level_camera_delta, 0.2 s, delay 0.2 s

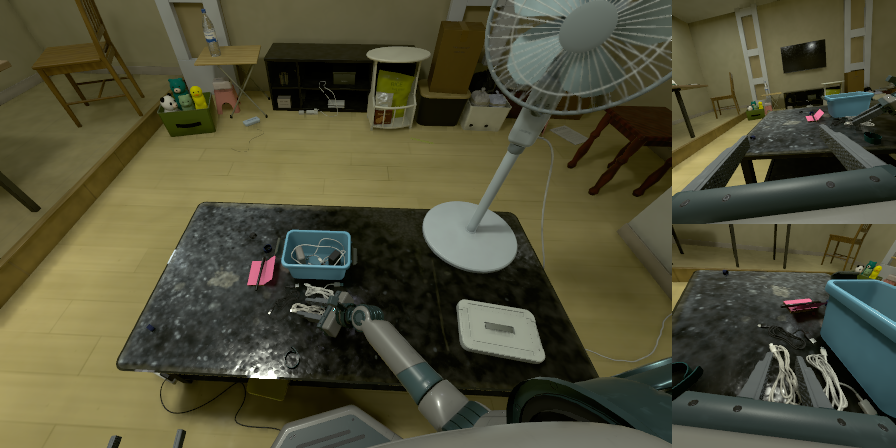R -101 891 409, -73 57 38, 46 0 89, 41. L -409 768 50, -8 7 99, 100 -1 8, 128. Base. Head -14 49. Camera 908, 0 75 66, 100 0 0

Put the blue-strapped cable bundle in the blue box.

R500503500500500500460 B500500500
